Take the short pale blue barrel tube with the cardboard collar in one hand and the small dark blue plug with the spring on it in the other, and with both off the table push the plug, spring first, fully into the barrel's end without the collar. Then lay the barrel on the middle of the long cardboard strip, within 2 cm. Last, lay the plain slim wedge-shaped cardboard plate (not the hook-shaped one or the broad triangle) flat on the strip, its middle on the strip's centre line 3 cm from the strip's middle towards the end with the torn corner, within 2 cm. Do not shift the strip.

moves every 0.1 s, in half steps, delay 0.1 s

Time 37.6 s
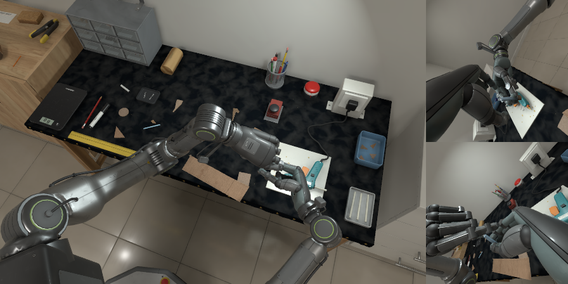C561 R533716344411508546546526585005t517544649i528566650m507567650r488550569l475549562e511722235 L534706348540587529423515563056t519494650i516390651m507449584r488451573l474453567e445727362

Lt500507498r500500502l500500502
Lm500500501r500500502
Rt503508498i499495498 Lr500500502
Lt500496501i500501500r500502503
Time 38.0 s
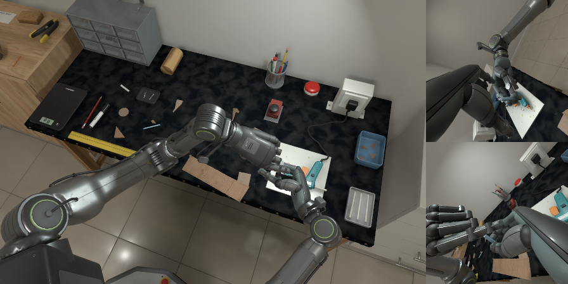C561 R533716344411509545546526585005t517544649i528566650m507567650r488550569l475549562e511722235 L534706348540587529423515563082t518512647i518377648m507448588r488451576l474453570e445727362

Rt503507498m500498499 L496492496t500491501i499504501
Rt502507498r500500501l500500501 L493484493i499507501r500501501
R498498496502500504500 L488470487500500503500t500494500i500503500
R498500496501502511500i499496499r500499501l500499501 L485458484496500507500t500495500i500500499
